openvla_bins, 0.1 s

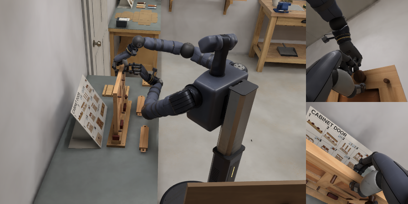R -199 -184 1859, -5 83 56, -100 -5 -1, 18, tips 15 29 124, 24 62 125, 7 61 125, -10 43 56, -22 41 51. L -155 -213 1928, -100 -10 -2, -7 58 81, 23, tips 15 -20 124, 15 -73 125, 7 -43 74, -10 -40 66, -21 -39 60. Base. Camera 1268, 5 -82 -56

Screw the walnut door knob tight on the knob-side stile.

128 128 128 128 128 128 8 128 128 128 128 128 128 128 128 128 128 128 128 128 128 128 128 128 128 128 128 128 52 128 125 128 128 131 128 128 128 128 128 128 128 128 128 128 128 128 128
